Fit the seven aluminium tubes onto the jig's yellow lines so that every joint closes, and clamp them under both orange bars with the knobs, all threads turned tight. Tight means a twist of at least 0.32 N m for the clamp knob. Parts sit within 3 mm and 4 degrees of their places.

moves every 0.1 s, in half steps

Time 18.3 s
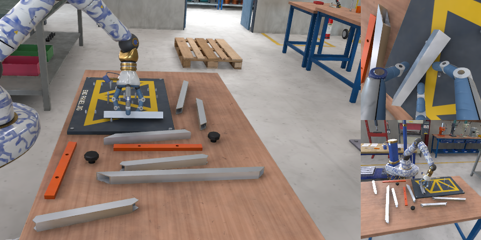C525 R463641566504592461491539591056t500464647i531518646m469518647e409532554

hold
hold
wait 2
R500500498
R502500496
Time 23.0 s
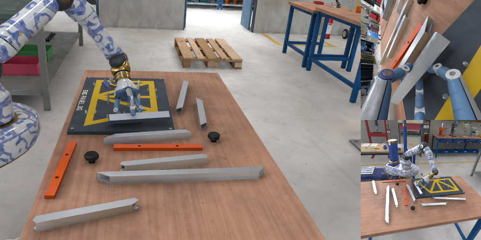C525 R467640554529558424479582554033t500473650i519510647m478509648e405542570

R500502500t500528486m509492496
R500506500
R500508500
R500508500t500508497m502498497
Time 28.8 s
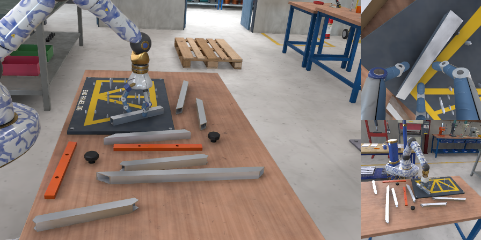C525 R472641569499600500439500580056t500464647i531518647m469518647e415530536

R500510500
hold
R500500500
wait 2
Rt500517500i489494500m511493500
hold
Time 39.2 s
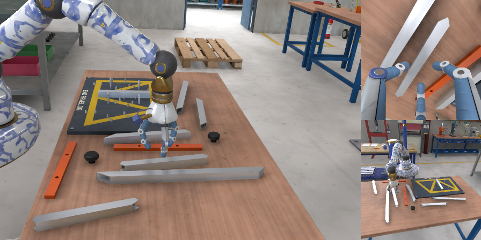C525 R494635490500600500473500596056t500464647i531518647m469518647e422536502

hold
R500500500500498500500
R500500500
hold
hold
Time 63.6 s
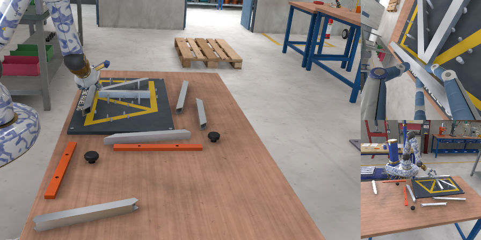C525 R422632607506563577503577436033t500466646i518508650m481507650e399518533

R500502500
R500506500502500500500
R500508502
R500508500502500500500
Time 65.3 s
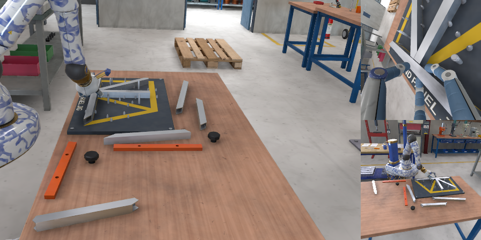C525 R422640608506562578503578438033t500466646i518508650m481507650e408524536

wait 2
R500500500i491497497m509498497
Ri498500500m502500500
Rt500499500i501501500m499501500
Rt500498500i501501500m499501500
Rt500497500i501501499m499501499
R500496500t500497500i502502499m498502499
R500478500t500493500i507505498m493506498
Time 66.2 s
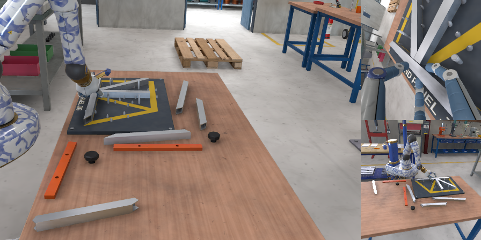C525 R422640608506562578503578438038t500463646i520509650m479508649e407523536

R500458498t500490500i512509497m488510498
R500440498t500493500i512508498
R504432494t500498500i507505499m494506499
R515444469494500496500t500502500m499502499
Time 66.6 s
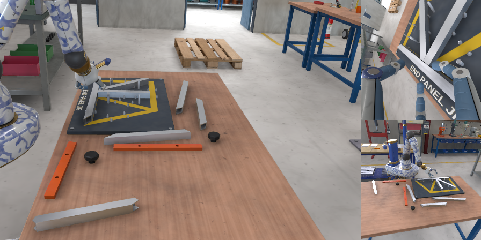C525 R422630607506562578503578437061t500455646i531517647m469516647e396516530

R526462443488500493500t500504500
R537478422484500491500t500505500i499500499
R542492412481500489500t500505500
R544498406479500489500t500504500
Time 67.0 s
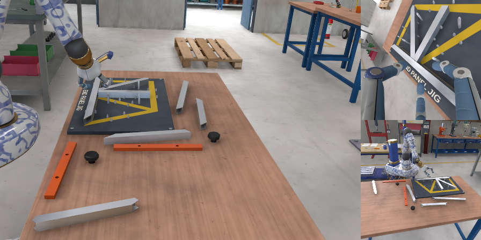C525 R430623591511570570509570429059t500460647i531518646m469517647e385510523

R542500404480498491500t500504500
R542500402480498493500
R544500402480498493500
R542500404480498493500
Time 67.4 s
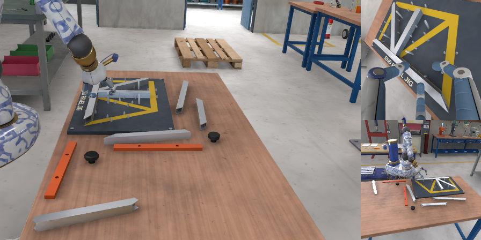C525 R439623569515579559514558419056t500464647i531518646m469517647e381509520

R540500402480498495500
R538502402480496497500
R538502402482496497500
R536500400482496497500
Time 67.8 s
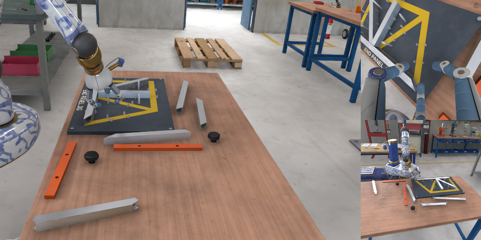C525 R447623546516586548517545412056t500464647i531518646m469517647e381509517

R534500398482496497500
R534502398482496499500
R534502400482494501500
R532500401482494501500
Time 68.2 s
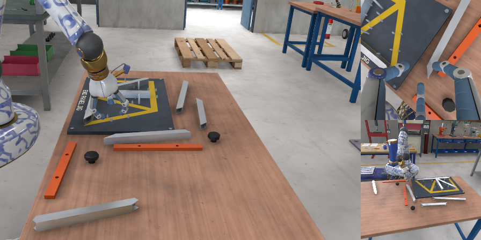C525 R454623524515592537521533408056t500464647i531518646m469517647e386510513

R530500397482496499500
R526500399484494501500e525512475
R524502399484494503500
R522502397484494503500
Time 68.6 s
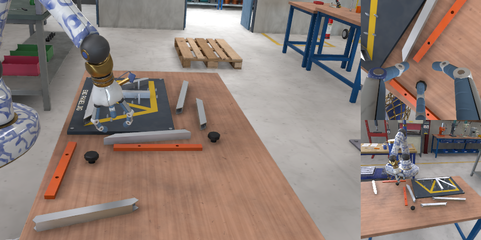C525 R459623503514595527524524406056t500464647i531518646m469517647e392513508

R518500397486494501500
R512500397486494503500
R509500395486494503500
R507500396486494503500
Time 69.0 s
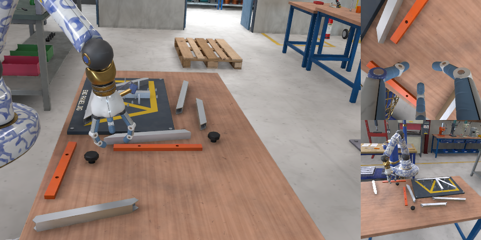C525 R462623479510598518528514405056t500464647i531518646m469517647e398517502

R503500396486496505500
R501502396488496505500
R503502396488494505500
R503502394488492507500
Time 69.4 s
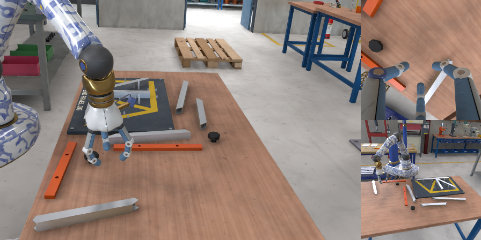C525 R462623456506599510532507405056t500464647i531518646m469517647e404523495

R501504396488494507500
R502516410488494505500
R501530426490496504500
R502540450494498502500
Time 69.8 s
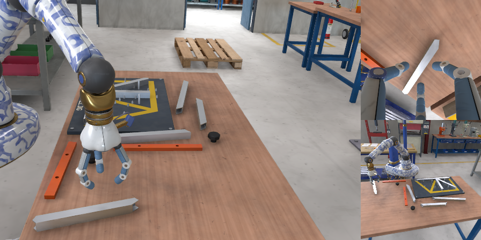C525 R462627432501600502536501407056t500464647i531518646m469518647e411532486

R501544474496498500500
R500536490
R500522498
R500510500
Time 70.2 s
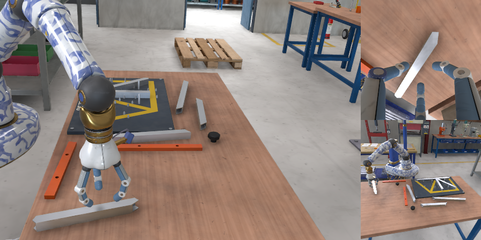C525 R462634428500600500537500407056t500464647i531518646m469517647e414536483

hold
hold
hold
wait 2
R490514498498500502500
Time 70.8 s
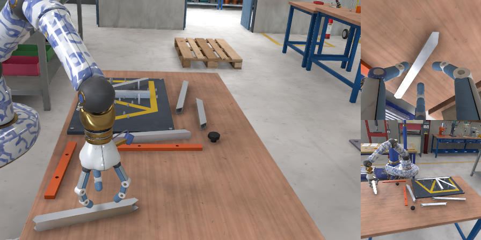C525 R462635429500600500537500407056t500464647i531518646m469517647e414536483

R482528495
R486536497
R494536498
R498530500
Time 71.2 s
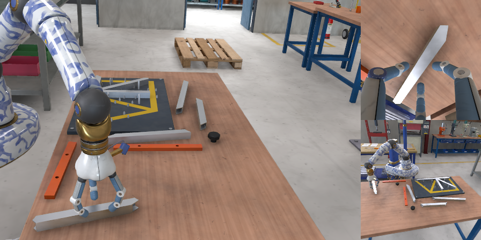C525 R460642428499600499537500407056t500464647i531518646m469517647e415538482

R500522500
hold
R500502500
hold
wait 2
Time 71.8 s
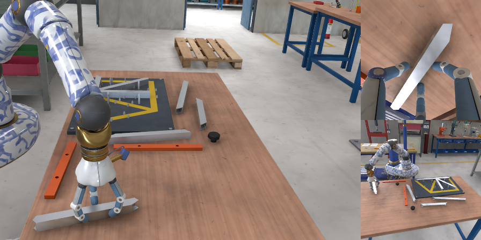C525 R460645428500600499537500407056t500464647i531518646m469517647e415539481

Rt500517500i489494500m512494500
hold
Rm509495500
Rt500508499i494497500m505497500
Rt500511498i492494499m507495499
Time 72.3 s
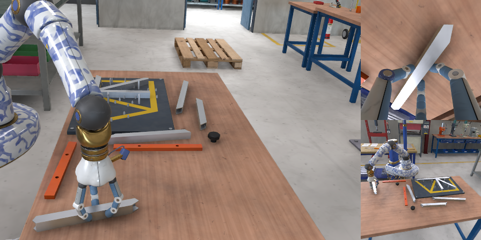C525 R460645428500600499537500407036t500477648i523514647m477514648e415539481

Rt500515496i489491498m509493497
Rt500517494i487488496m512490495
Rt500519492i486486493m513488493
Rt500520489i486484491m514487492
Rt500521487i488483492m514486492
hold
